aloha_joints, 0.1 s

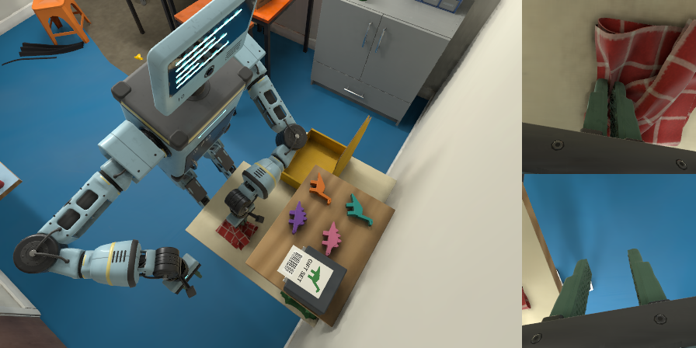R joints 78 94 -76 132 70 -66 -136, 342 -416 885, 18 0 -98, 0 -100 0, 40. L joints 82 -7 -96 88 60 -88 -87, 318 -127 776, 0 0 -100, -7 -100 0, 5. Torso joints 445. Base. Camera 639 -373 1936, -30 35 -89, 80 59 -3
[1.424, -0.126, -1.671, 1.534, 1.043, -1.527, -1.515, 0.05, 1.355, 1.632, -1.323, 2.309, 1.220, -1.151, -2.378, 0.36, 0.445, 0.000, 0.000, 0.000]

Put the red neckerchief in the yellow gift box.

[1.429, -0.124, -1.665, 1.543, 1.048, -1.534, -1.512, 0.06, 1.356, 1.632, -1.323, 2.309, 1.221, -1.151, -2.378, 0.36, 0.445, 0.000, 0.000, 0.000]
